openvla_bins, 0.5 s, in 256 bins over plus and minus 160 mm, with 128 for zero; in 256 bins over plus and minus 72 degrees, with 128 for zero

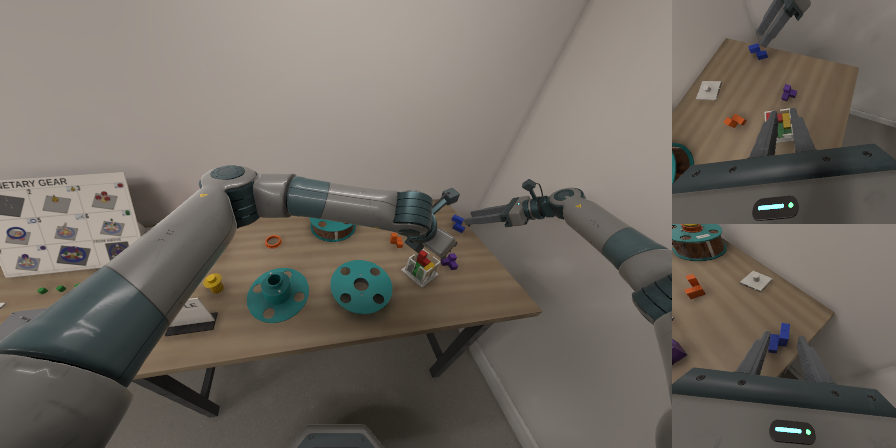R 510 -24 841, -54 12 83, 71 -47 53, 51. L 272 66 618, 52 33 79, 59 53 -61, 24. Base. Head 0 41. Camera 606, 0 -75 -66

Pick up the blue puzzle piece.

114 131 152 128 128 128 67 128 128 128 128 128 128 47 128 128 128 128 128
